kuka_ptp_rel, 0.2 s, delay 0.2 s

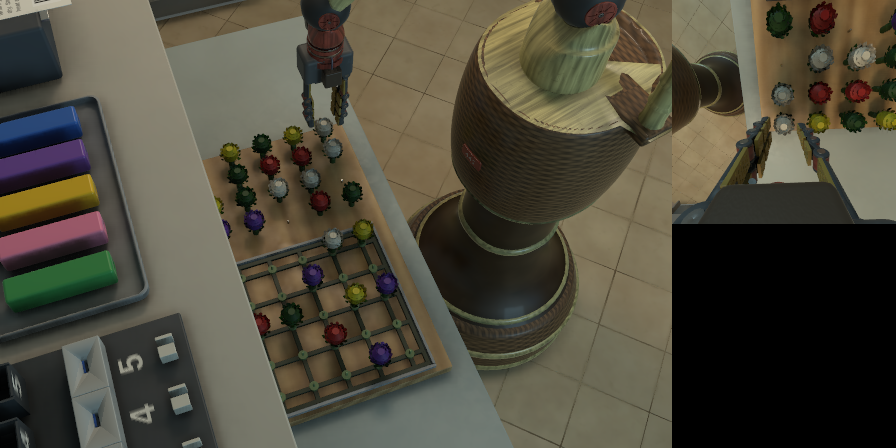R joints 22 7 36 107 1 30 -102, 458 -168 110, 0 1 -100, 98 -19 0, 42. Torso joints 256. Camera 941 637 1272, -28 -43 -86, -86 51 2

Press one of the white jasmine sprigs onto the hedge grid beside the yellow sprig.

PTP_REL {A1 0.01, A2 1.38, A3 0.98, A4 -0.53, A5 0.06, A6 -1.83, A7 -0.07}
GRIP(46.0)
